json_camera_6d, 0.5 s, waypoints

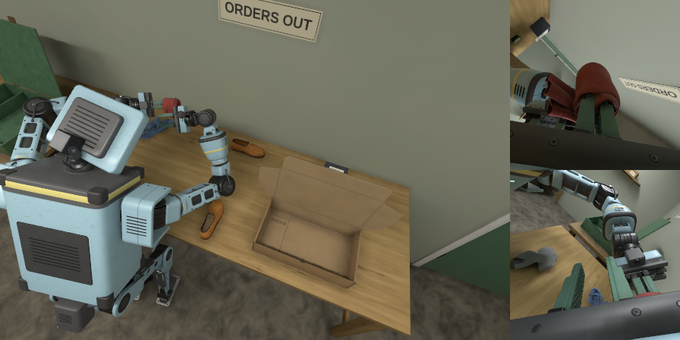R -411 -216 1076, -99 3 14, -7 -97 -23, 30. L -409 -308 1149, 100 -6 4, -5 -96 -26, 4. Base. Camera 1071, 6 -60 -79
{"right": {"position": [-0.411, -0.216, 1.076], "rotation": [-0.129, 0.237, -0.963, -0.065, -0.971, -0.230], "gripper": 0.030}, "left": {"position": [-0.409, -0.308, 1.149], "rotation": [-0.051, -0.256, 0.965, -0.046, -0.965, -0.258], "gripper": 0.004}, "base": [0.000, 0.000, 0.000]}

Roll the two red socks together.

{"right": {"position": [-0.409, -0.221, 1.081], "rotation": [-0.245, 0.223, -0.944, -0.072, -0.975, -0.212], "gripper": 0.074}, "left": {"position": [-0.409, -0.305, 1.153], "rotation": [-0.051, -0.254, 0.966, -0.047, -0.965, -0.257], "gripper": 0.000}, "base": [0.000, 0.000, 0.000]}
